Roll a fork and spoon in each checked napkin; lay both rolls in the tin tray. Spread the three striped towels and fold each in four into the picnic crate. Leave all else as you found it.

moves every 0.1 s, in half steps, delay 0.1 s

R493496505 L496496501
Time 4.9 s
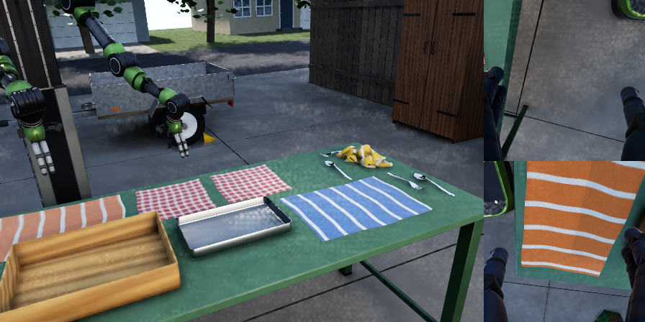C522 R325601533500600500561500420126t500425646i512574647m488574647e280514578 L416633638500600500439500580126t500575645i512426647m488426647e363540669

R492496503499500498500
R490496497499498496500t500501500i500499500m500499500 L496496501500502500500t500499500i500501500m500501500
R488498489499496492500t500503501i500498501m500498501 L496494499500506500500t500497501i500502501m500502501
R486498477498492488500t500507503i500495502m500495502 L493490498500512500500t500493503i500506502m500506502
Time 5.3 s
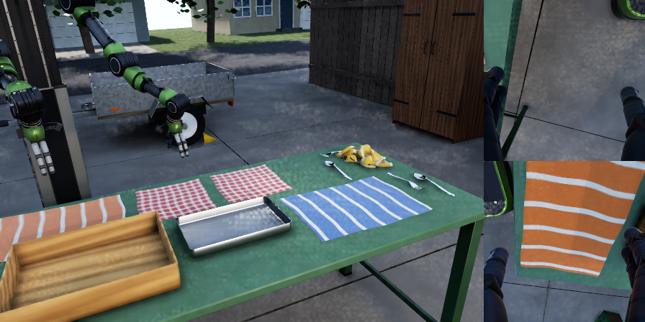C522 R325601533501600500561499421126t500426646i512573647m488573647e279515579 L416633637499600500440500580126t500574646i512427647m488427647e363540669

R481500464498488484500t500503501i500498501m500498501 L492488494500516500500t500497501i500503501m500503501
R476500451496484478500t500511503i500491502m500491502 L491486493499522498500t500490503i500508502m500508502
R469498441495482474500t500500498i500499499m500499499 L492484490499526498500t500500499i500499499m500499499
R462498435493478473500 L490482491500528500500t500490502i500508502m500508502
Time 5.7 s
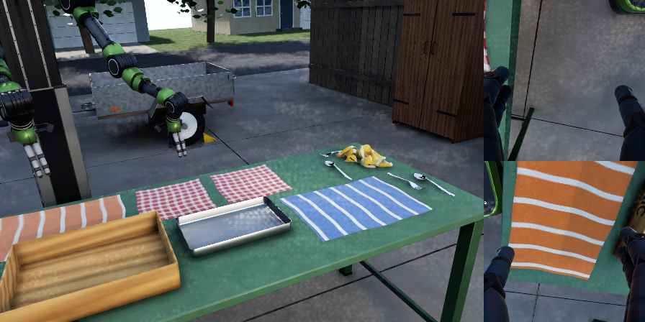C522 R323601526511599499566492425116t500434648i512567649m488567649e276517577 L416632636500600500448500585117t500567648i512433648m488433648e361541669

R458494434492476471500t500504500i500497500m500497500 L490480491500530500500t500503497i500499498m500499498
R454494436491476474500t500500499i500499499m500499499 L490480491500530500500t500501497i500501498m500501498
R448490438489476474500t500502499i500498499m500498499 L490480489500530500500t500503497i500499498m500499498
R445490439488474477500t500501499i500499499m500499499 L492478488499530498500t500499500
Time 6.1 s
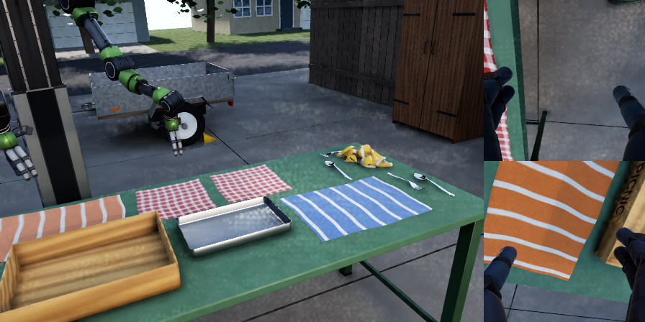C522 R317601514526596498573479435114t500434647i512565648m488565648e268522574 L415629635499600500463500593115t500567646i512434647m488434647e357544669

R441488442488472477500t500503499i500497499m500497499 L492478488499530498500t500487503i500510502m500510502
R439488447486472479500t500503500i500498500m500498500 L492480490500530500500t500496500i500504500m500504500
R434486451485472482500t500513502i500490502m500490502 L492478488500530500500t500498499i500503500m500503500
R431486454486472484500t500503500i500498500m500498500 L492478488500528500500t500502499
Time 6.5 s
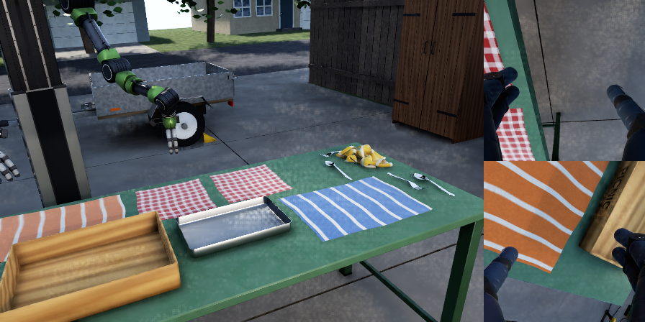C522 R308599505539592496578465449108t500437646i512563647m488563647e260527573 L414626632500600500480500598103t500560647i512440648m488440648e354546669

R425484456485472486500t500511501i500491501m500491501 L492478490500528500500t500489501i500509501m500509501
R422484460485472488500t500499499i500500499m500500499 L492476490500528500500t500497499i500503499m500503499
R420484465483472489500t500500499i500498499m500498499 L492476490500528500500t500498499i500502499m500502499
R417484468482470491500t500500499 L492476488499528498500t500500499i500500499m500500499
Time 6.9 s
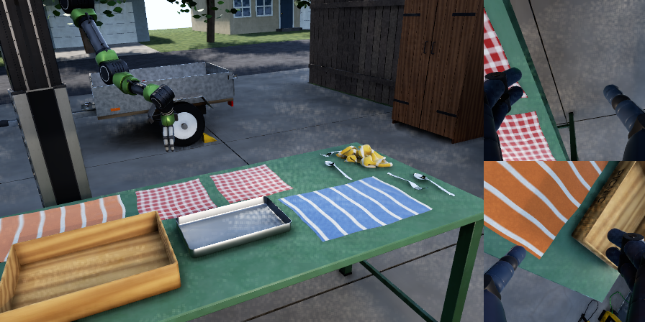C522 R296597497547588496582455465094t500445647i512556648m488556648e251531573 L413622630499600500496500600094t500555646i512444647m488444647e351548670

R412484474483470493500t500512500i500491501m500491501 L492476488499528498500t500487501i500509501m500509501
R409482477483470495500t500501500i500499500m500499500 L492476488500528500500t500497500i500503500m500503500
R407482482482472498500t500510500i500491500m500491500 L492474490500528500500t500499500i500504500m500504500
R404482485483472500500t500498499i500499499m500499499 L492474490502528499500t500496500i500504500m500504500
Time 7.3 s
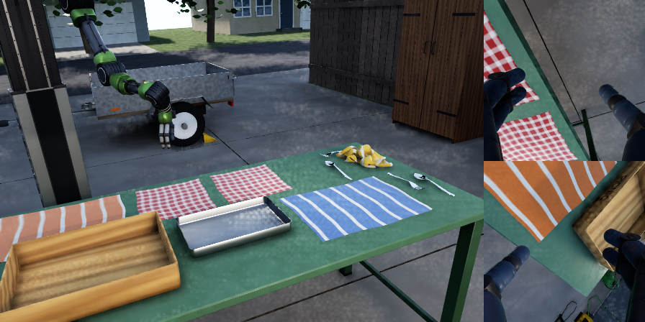C522 R282594492551586496584449485085t500450646i512552648m488552648e243536574 L411618628500600499512501599085t500550646i512448647m488448647e347550670

R401484490484470502500t500500499i500497499m500497499 L494474489500528500500t500484499i500511500m500511500
R400482493484470503500t500499499i500500499m500500499 L494474489500526500500t500498500i500502500m500502500
R397484496483470506500t500503500i500499500m500499500 L493474487500526500500t500489498i500510499m500510499
R396482501484472508500t500510500i500494500m500494500 L493472487500526500500t500503499i500502499m500502499
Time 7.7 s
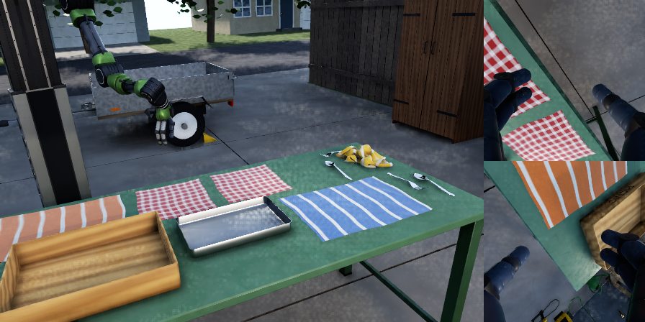C522 R266592490551586497586449504081t500451645i512549646m488549646e236541577 L410614626500600500527500596071t500543646i512455647m488455647e345551671

R392484506484472510500t500503500i500497500m500497500 L492472490500526500500t500502500
R391482509485472512500t500510499i500491500m500491500 L492470490500526500500t500502500i500501500m500501500
R388482514486472514500t500499500i500497500m500497500 L492470490500526500500
R387482516486472515500t500501500i500499500m500499500 L494470489500526500500t500499500i500501500m500501500
